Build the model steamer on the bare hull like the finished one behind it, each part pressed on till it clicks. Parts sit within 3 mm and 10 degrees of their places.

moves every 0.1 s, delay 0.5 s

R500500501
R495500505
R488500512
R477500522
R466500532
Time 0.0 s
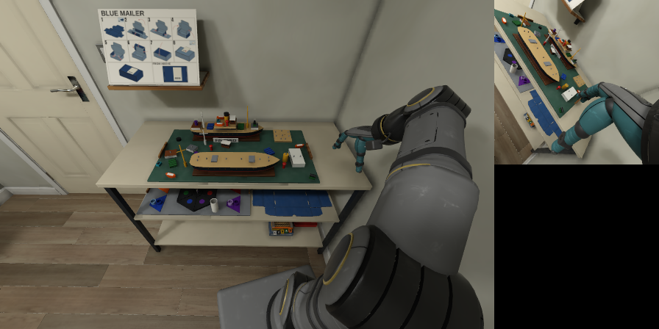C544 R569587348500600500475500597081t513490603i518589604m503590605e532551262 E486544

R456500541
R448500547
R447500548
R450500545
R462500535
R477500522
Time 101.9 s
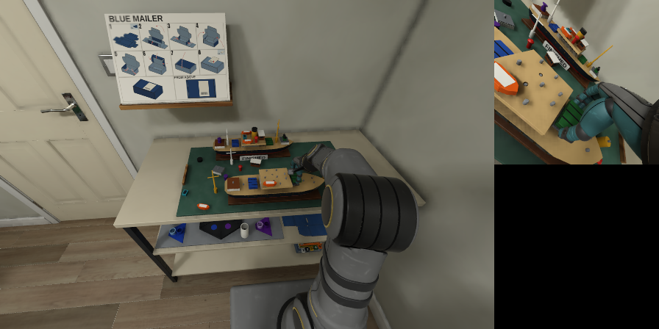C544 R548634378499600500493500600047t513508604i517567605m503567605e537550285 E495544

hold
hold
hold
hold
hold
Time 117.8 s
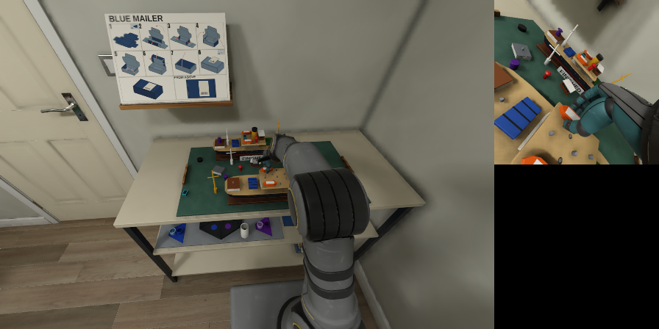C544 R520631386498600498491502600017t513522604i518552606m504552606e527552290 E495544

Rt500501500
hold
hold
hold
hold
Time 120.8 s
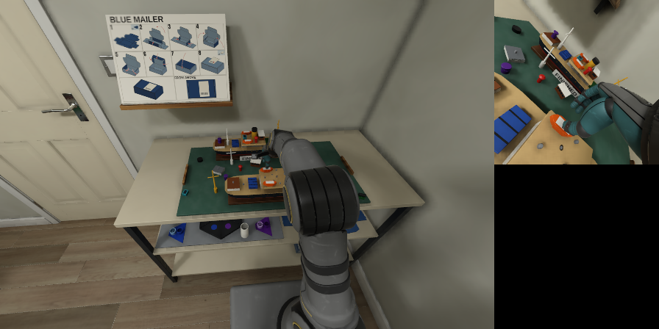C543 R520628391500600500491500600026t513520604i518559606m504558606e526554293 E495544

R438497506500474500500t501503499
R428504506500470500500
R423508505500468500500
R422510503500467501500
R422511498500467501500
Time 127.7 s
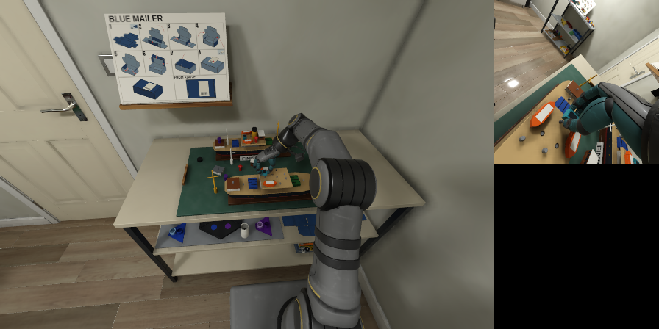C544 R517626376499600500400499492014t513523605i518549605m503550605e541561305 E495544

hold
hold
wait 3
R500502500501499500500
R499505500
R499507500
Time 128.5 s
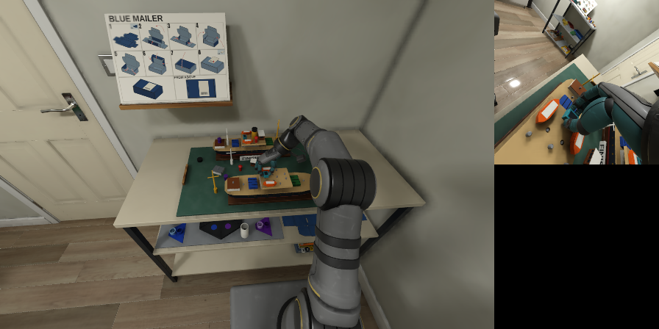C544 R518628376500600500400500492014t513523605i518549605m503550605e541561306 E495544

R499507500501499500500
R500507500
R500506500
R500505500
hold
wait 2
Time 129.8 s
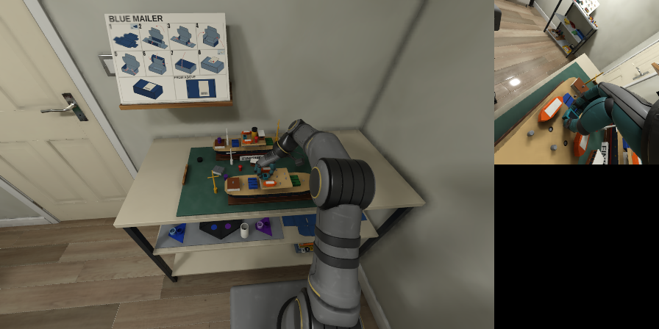C544 R517631376500600502400500490013t513523605i518549605m503550605e541561306 E495544

Rt500496500i500507500m500507500
Rt500498500
Rt500500499
Rt500501500
Rt500501500
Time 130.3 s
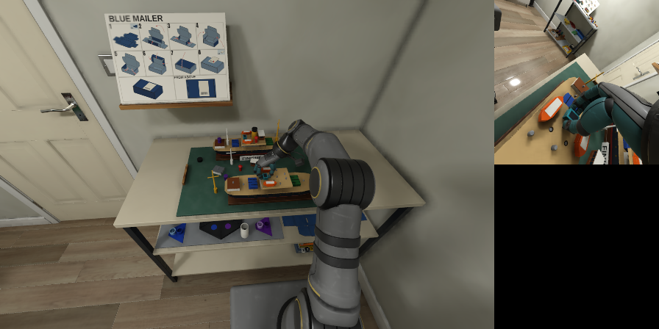C544 R517631376500600502400500490019t513521605i518552605m503552605e541561306 E495544

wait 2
R501494500
R501488500
R501486500
R500488500
R495492501499500500500
R490496501
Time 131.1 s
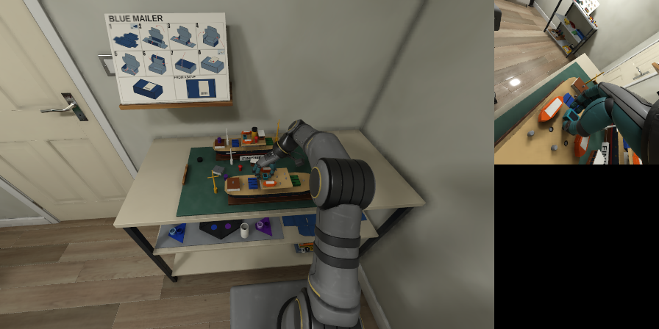C544 R517631376500600502400500490026t513520605i518558606m503559605e541561306 E495544

R487498501498500500500
R489501500
R493503500
R497506500
R499509500
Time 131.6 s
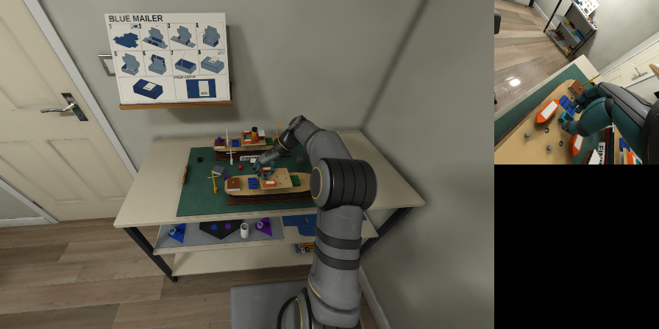C544 R517627376500600502400500490026t513520605i518558606m503559605e541561305 E495544

R500511500
R500512500
R500514501
R500514501t500501500
hold
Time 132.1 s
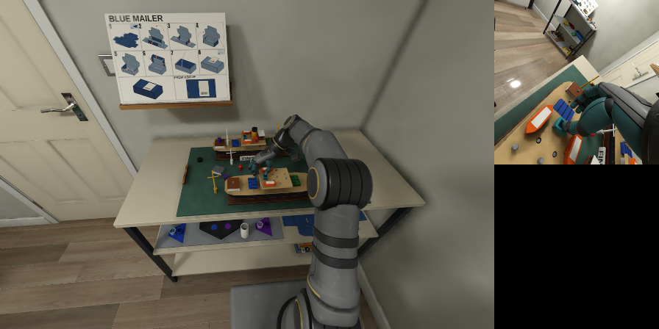C544 R513628376500600500400500490026t513520605i518558606m503559605e540561306 E495544

hold
hold
R500506501499500501500t500494501i500507500m500506500
R502498500t500493501
R507490501500502501500t500492501m500505500
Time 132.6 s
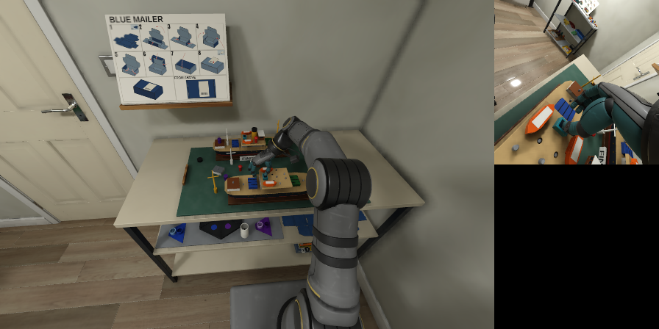C543 R513629376501600501400501490026t513519604i518558606m503559605e539562307 E495544

R517483502500506501500t500492501
R535483504501513501500
R553490505500520501500t500501500
R569500507500526501500
R579508508500530501500
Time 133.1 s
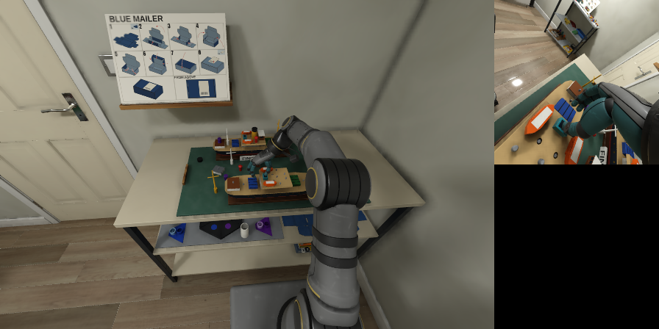C544 R513628376502600500401502490034t513518604i518564606m503564605e539561307 E495544

R584512509500531501500
R586514509500532500500
R587515509500533500500e520507504
R586515509500533500500
R585517508500532500500
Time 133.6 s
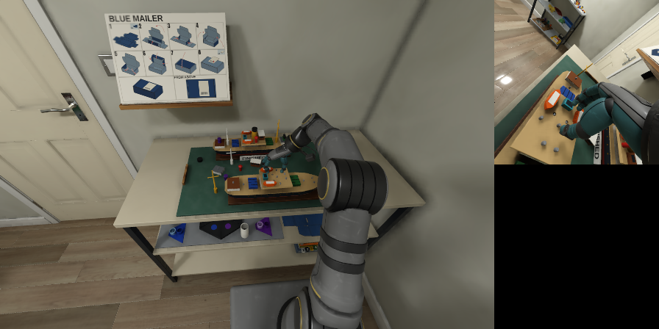C544 R530625378501600500401501512040t513513605i518565606m503565605e543559303 E495544

R583520508500531500500
R573526507500527500500
R559532505500523500500
R538533503500515499500
R521529502
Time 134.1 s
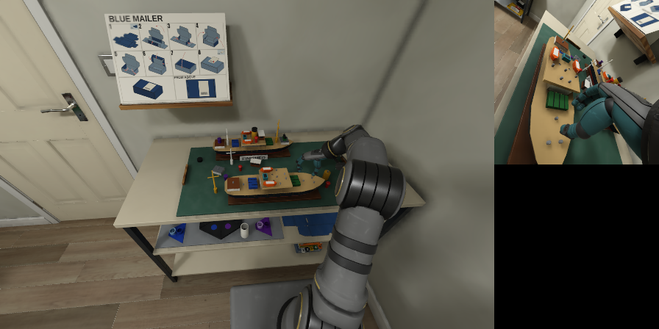C544 R562630381500600500415500552039t513513605i518565606m503565605e552561303 E495544

R509519501
hold
R501504500
hold
hold
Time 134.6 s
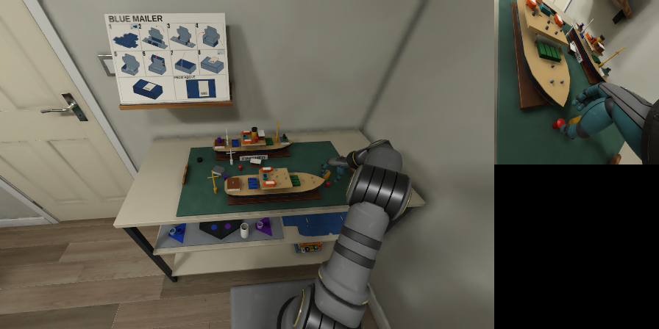C544 R586641383499600499435500576039t513513605i518565606m503565605e560568307 E495544

hold
hold
hold
hold
hold
hold
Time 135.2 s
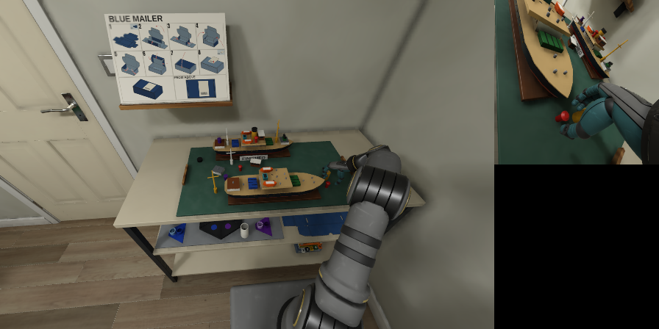C544 R588645383500600500436500577039t513513605i518565606m503565605e562570308 E495544

R499500500
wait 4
R499505501t500505500i499494500m500495500
R499511502501501501500
R498516502t500505500i500494500m500495500
R499518501t500505500i500494500m500495500
R499517500500500500500t500505500i500494500m500495500
R500515500t500505500i500494500m500495500
R500510500t500505500i500493500m500495500
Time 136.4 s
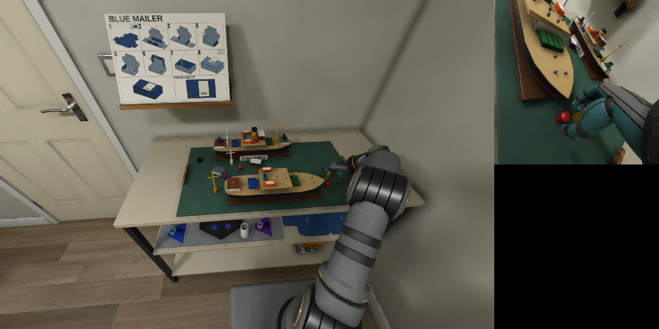C544 R588645383500600500436500577034t513515605i518562606m503563605e562569308 E495544

Rt500505500i500493500m500495500
Rt500505500i500493500m500495500
Rt500506500i500493500m500495500
Rt500501500i500498499m500495500
Rm500495500
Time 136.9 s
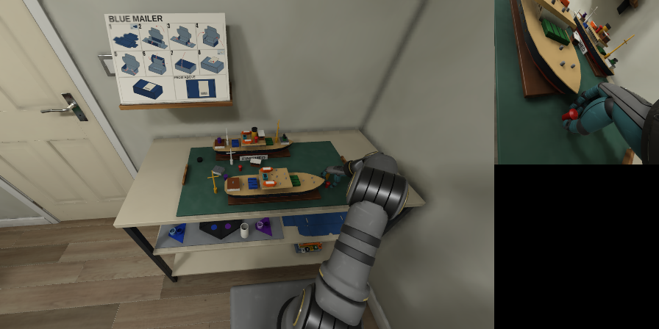C544 R587652384500600500437500577019t513523605i518553606m503555605e563572309 E495544

Rm500494500
Rt500506499i500495499m500500499
R500500500t501510497i500493498m500500498
Rt501512497i499492498m500500499
Rt501510497i499492497m500498499
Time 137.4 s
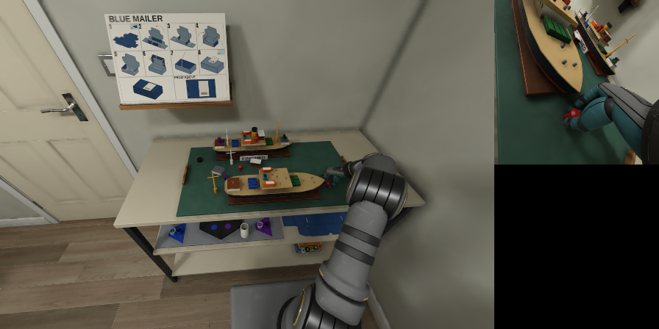C544 R587652384500600500437500577009t513526605i518547606m503547606e563572310 E495544

hold
hold
R500490500
R499479500
R495462501500501500500
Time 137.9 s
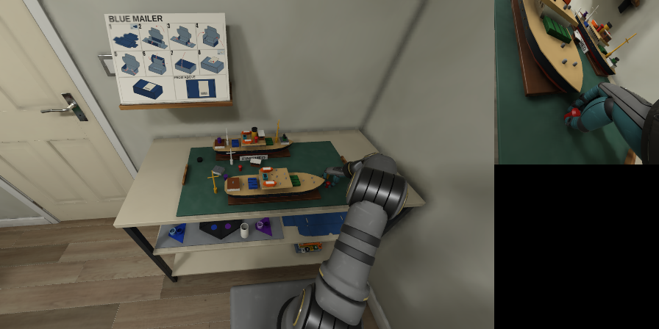C544 R587653384500600500437500577006t512528605i518547606m503546605e563572310 E495544

R489451501500503500500
R474446502500506500500
R459449502500509500500
R444460502500512501500
R434471503500514501500t502510497i499491497
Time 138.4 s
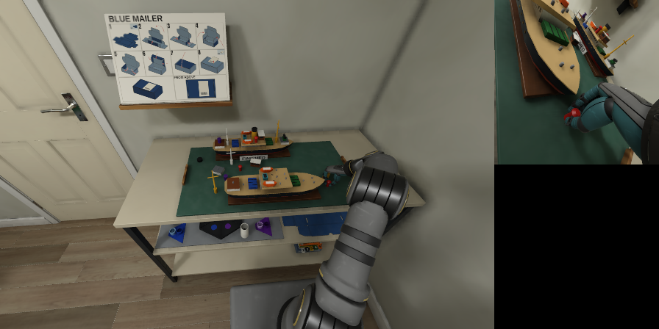C544 R587649384500600500437500578005t512528605i518547606m503545605e563571309 E495544

R428481503500515501500t502511497
R425486503500516501500t502512496i499489496m500497499
R425489503501516501500
R426490503501516501500
R431492503501515501500i498490496m501498499
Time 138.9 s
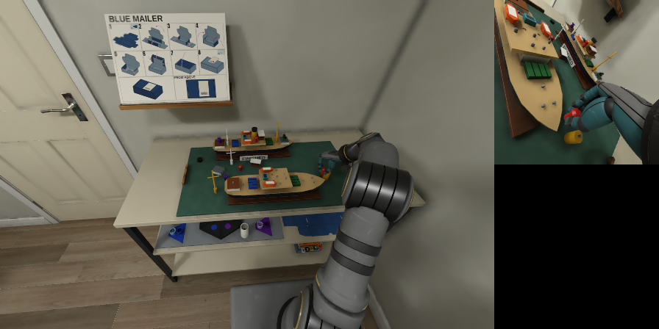C544 R574631385500600500445500583005t512528605i518547606m503545605e554561302 E495544

R438495503501513501500
R453500503501510501500
R468504502500507501500
R483505501
R492503501500502500500
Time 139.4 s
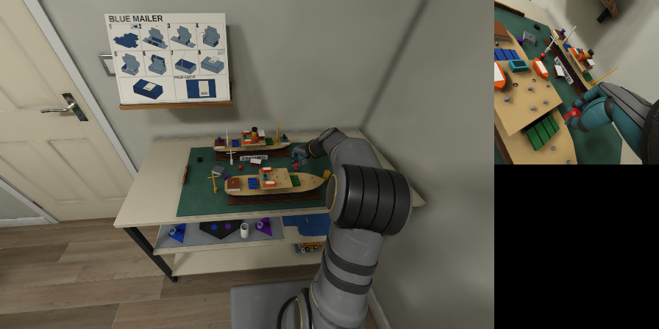C544 R546626386499600501464499593005t512528605i519546606m503545605e542553292 E495544

Rt503509498i499492497m500499500
hold
hold
R501500500t502510497
hold
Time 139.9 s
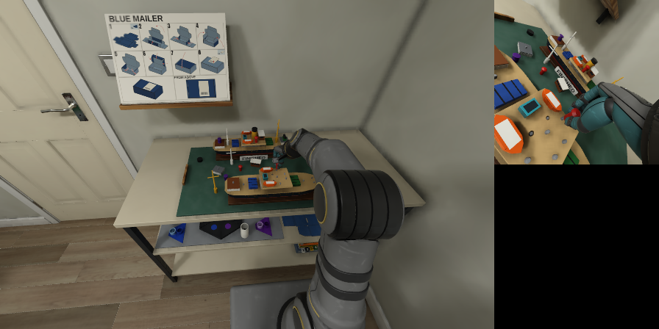C544 R531626387498600501475498597005t512528605i518546606m504545605e536551289 E495544

hold
hold
hold
hold
R501502501
R501504501499500501500
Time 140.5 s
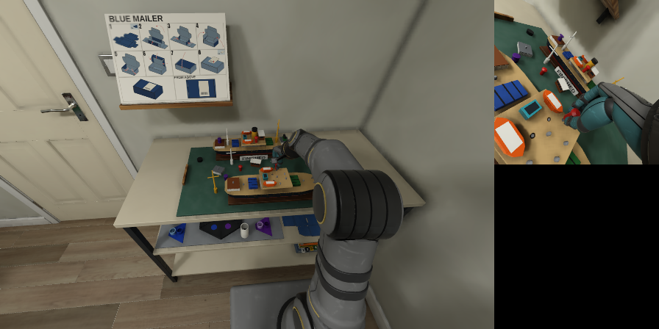C544 R530627387498600502475498597006t513527605i518546606m504545605e536551289 E495544

R501506501
R501506500
R501507500
R501507500
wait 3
Rt501508498i499493498
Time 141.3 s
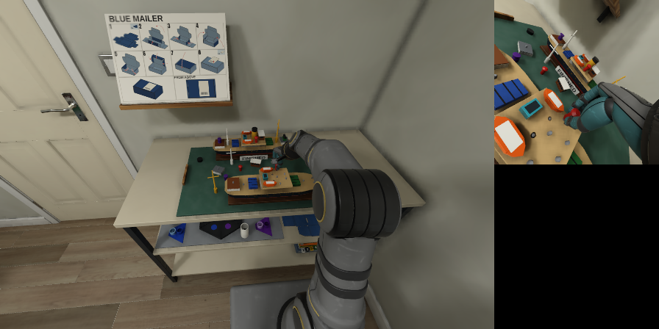C544 R530628387498600501475498597006t513527605i518546606m504545605e536552290 E495544

Rt500503499i500498499m500500499
Rt500499500i500501500m500501500
Rt500499500m500502500
Rt500498500i500502500
Rt500497500i500502500m500503501
Rt500495499i500507499m500508500
Rt500493500i500510499m500511500
Rt500496500
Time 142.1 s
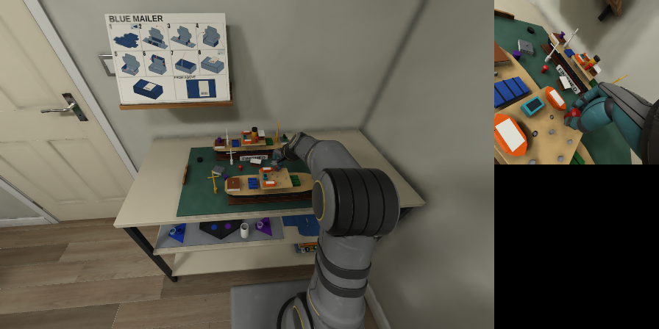C544 R530630387497600501475498597008t513526605i518548606m504545605e536552290 E495544

Rt500499500i500504500
hold
hold
hold
hold
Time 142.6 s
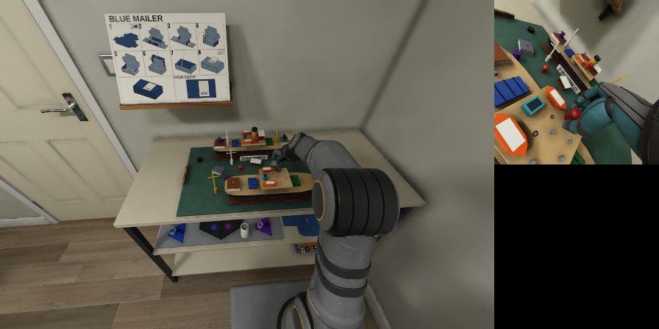C544 R530630387497600501475499597023t513520605i518556605m504555605e536552290 E495544

R500489500
R500480500
R501476500
R501479501
R499486506500500499500
R497493511499500498500
R497498514
R497501512499500498500
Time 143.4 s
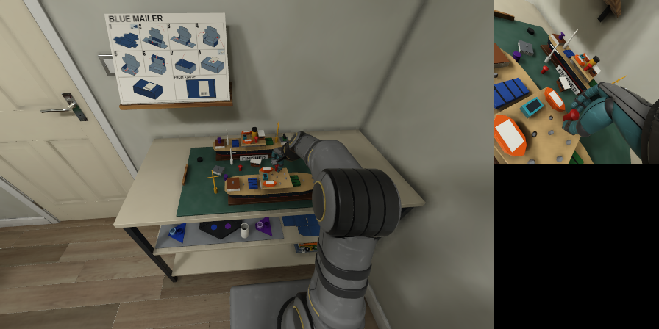C544 R530628387497600501475499597025t513520604i518558605m504558605e536551289 E495544

R499504508
R499506504
R500509502
R500511500
R500514500
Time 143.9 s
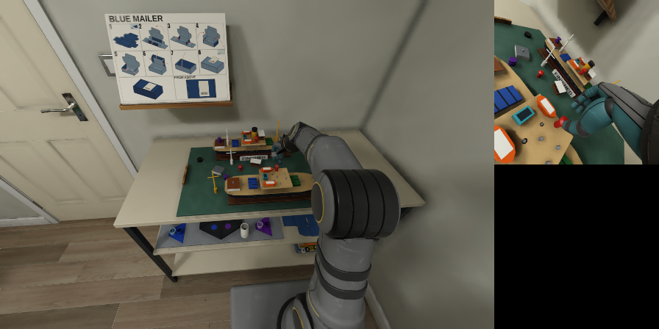C544 R530622389499600500475499597025t513520604i518558605m504558605e535552290 E495544

R500516500
R501516501
R501516501t499501501
hold
R500515501
